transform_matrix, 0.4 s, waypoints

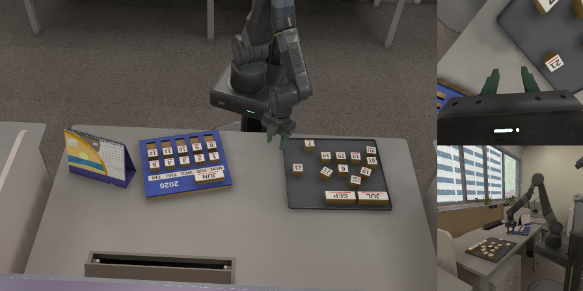R 394 231 84, 0 -1 -100, 27 96 -1, 42. Base. Camera 1607 509 1448, -61 -25 -75, -39 92 1
matrix: -0.963 0.269 0.001 0.394 0.269 0.963 -0.006 0.231 -0.002 -0.006 -1.000 0.084; gripper: 0.042
base: 0.000 0.000 0.000

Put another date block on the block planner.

matrix: -1.000 -0.010 -0.002 0.328 -0.010 1.000 0.000 0.375 0.002 0.000 -1.000 0.078
